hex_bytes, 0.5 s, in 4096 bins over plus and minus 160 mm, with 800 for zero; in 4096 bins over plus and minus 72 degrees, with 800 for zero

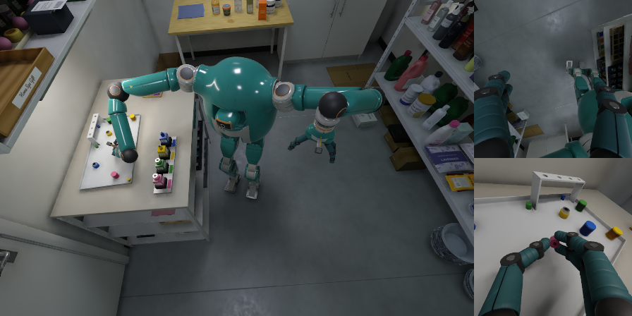R -722 980 701, -68 44 59, 47 -35 81, 4, tips 0 -12 146, 12 10 147, -12 9 147. L 234 681 432, 0 100 0, -95 -1 32, 126, tips 0 75 145, 12 -74 147, -12 -74 147. Base. Camera 1874, -4 85 52, 100 5 0

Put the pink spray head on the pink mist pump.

81A8008A87EC82375AFFF800800800800800800800800800800800800800800800000800800800800800800800800800800800800
